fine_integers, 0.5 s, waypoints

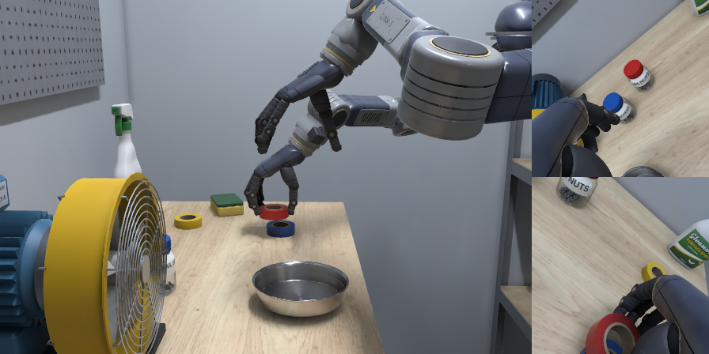R 567 -192 60, 1 1 -100, 100 0 1, 54, tips 16 11 124, 21 79 126, 4 80 126, -13 72 122, -28 74 109. L 511 38 238, 0 0 -100, -100 0 0, 96, tips 15 12 123, 21 -106 124, 4 -106 125, -13 -107 122, -28 -104 102. Camera 511 935 396, 6 -97 -23, -100 -6 -1
56731,-19215,6040,22173,22247,150,5375,1562,1065,12447,2141,7916,12557,362,7964,12570,-1269,7219,12195,-2785,7414,10948,51128,3778,23787,22213,-22211,-48,9600,1509,1197,12310,2108,-10566,12423,400,-10620,12530,-1253,-10688,12155,-2814,-10438,10221

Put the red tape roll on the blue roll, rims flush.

55405,-20500,3640,22236,22216,1,3943,1636,2865,12234,2097,6851,12440,389,7205,12439,-1265,7151,12188,-2779,7398,10948,51213,3821,23805,22222,-22207,-40,9600,1509,1197,12309,2108,-10566,12423,400,-10620,12529,-1252,-10688,12155,-2814,-10438,10221
